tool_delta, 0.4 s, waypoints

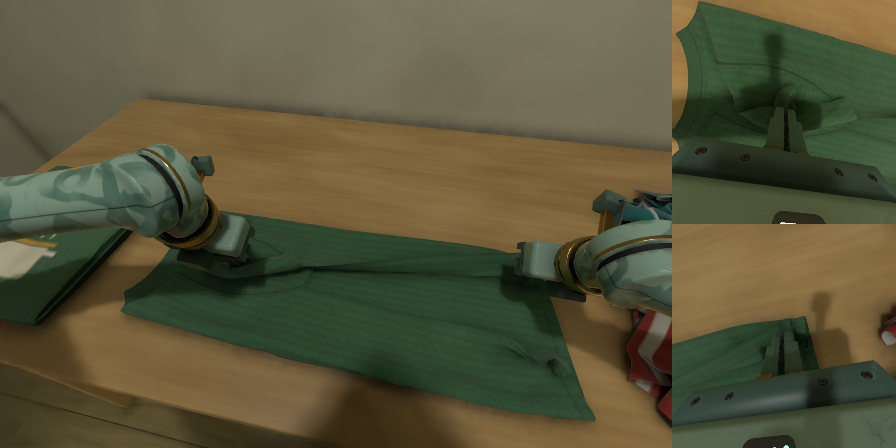R 321 408 276, 12 82 56, 98 1 -21, 4. L -167 389 281, 5 95 31, 98 1 -20, 3. Base. Head 12 48. Camera 1245, 0 74 67, 100 0 0

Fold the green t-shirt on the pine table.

R496501499500500500496 L494499501500499500502 B500500500 E501500
